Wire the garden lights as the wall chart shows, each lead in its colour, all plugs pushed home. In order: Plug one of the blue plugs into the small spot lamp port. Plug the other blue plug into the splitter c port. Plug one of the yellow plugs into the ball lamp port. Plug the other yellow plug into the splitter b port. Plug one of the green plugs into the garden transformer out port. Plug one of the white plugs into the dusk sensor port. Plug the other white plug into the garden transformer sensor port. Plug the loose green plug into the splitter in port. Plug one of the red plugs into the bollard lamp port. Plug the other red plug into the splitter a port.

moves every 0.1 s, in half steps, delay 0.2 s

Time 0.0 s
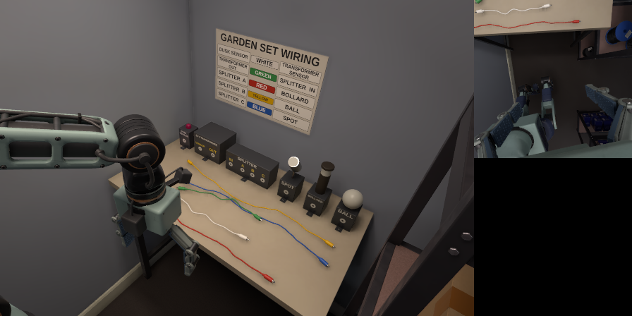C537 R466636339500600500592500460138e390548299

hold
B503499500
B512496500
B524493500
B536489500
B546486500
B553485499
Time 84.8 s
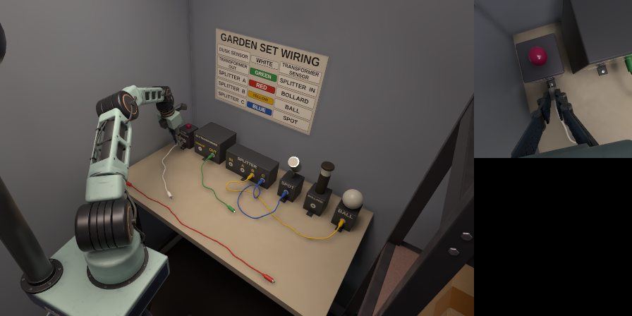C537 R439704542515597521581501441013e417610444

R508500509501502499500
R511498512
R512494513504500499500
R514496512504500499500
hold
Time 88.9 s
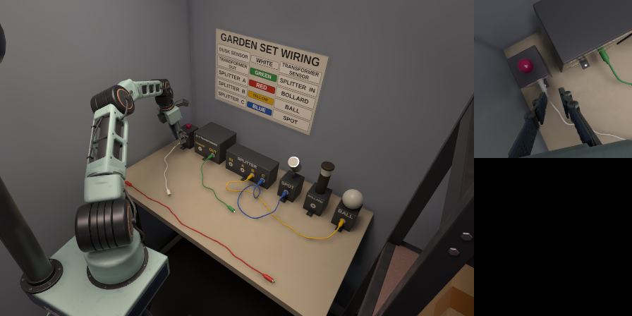C537 R441696536519597517564501424032e415605441

R508494449499536499500
R510496451499536499500
R507498451497536500500
R508496449499538501500
R508496449500538500500
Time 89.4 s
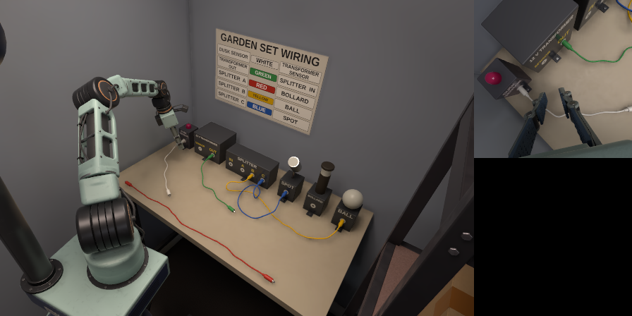C537 R443694523524597510534501406032e407597436

R508496449499536499500
R507498451497536500500
R508498449499538501500
R508496449500536500500
R508496449499536499500
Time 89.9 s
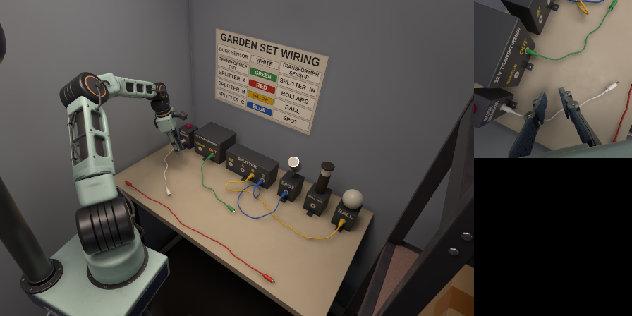C537 R446693509525597501499501400032e402593431

R508496449499536499500
R508498452500536500500e484494488
R507496451499536501500
R507496451497536500500
R508496449499536499500
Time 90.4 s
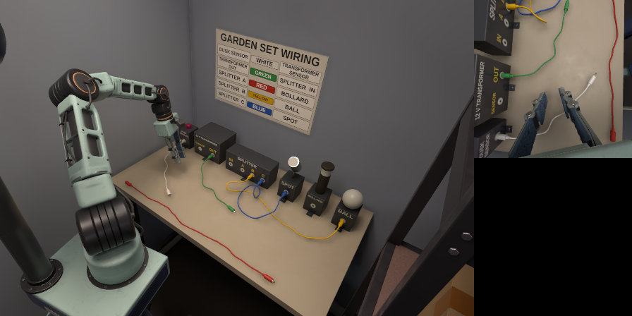C537 R448692495524597492465501406032e398589427

R508498449500538500500
R507498451499536501500
R508496449499536501500
R508496449500536500500
R507496451499532499500
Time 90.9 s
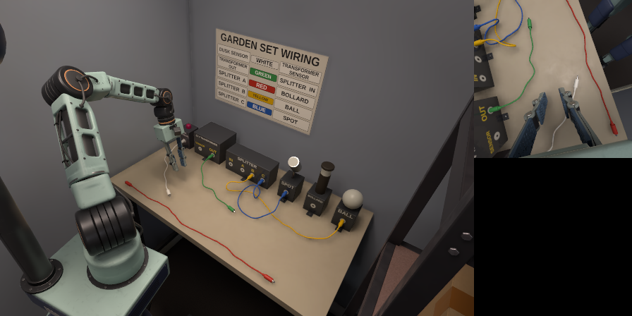C537 R450691481519597484435500424032e396586424

R505498455497524500500
R506498468499514501500
R504500480500506500500
hold
R500500497
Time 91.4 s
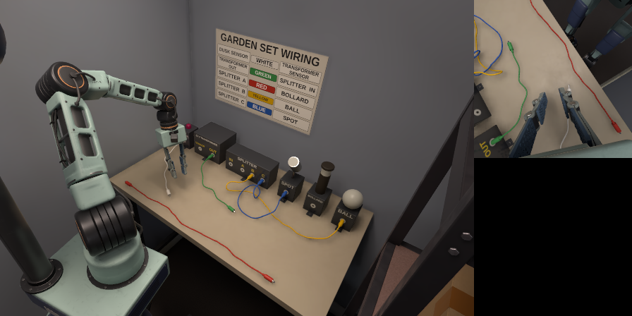C537 R452690470515597480419500441032e395583420

hold
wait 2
R494504500500504500500
R486510499500510500500
R472520496500516500500
R459530494500520500500
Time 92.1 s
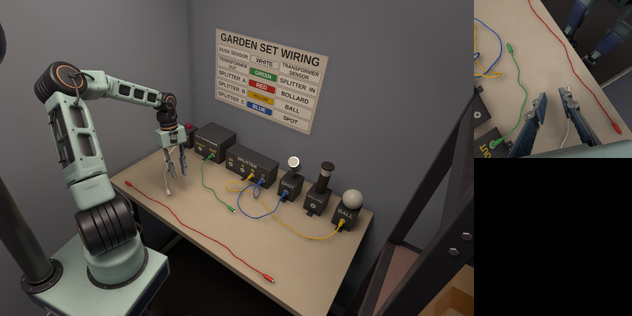C537 R452690469515597480419501442032e395583420

R456532493499520501500
R462526494499518501500
R475518496500512500500
R485510498
R494504500
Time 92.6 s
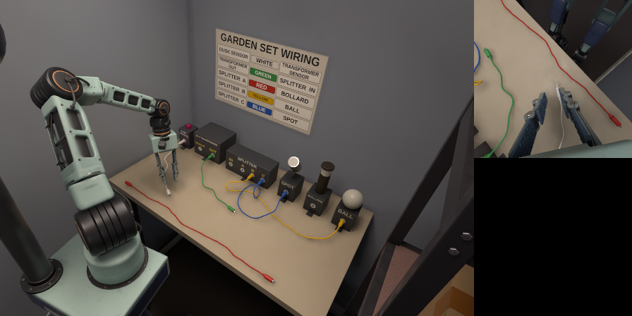C537 R442697468511597477410500457032e390587421

hold
hold
R500500500
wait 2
R500508500e496510504
R500518500
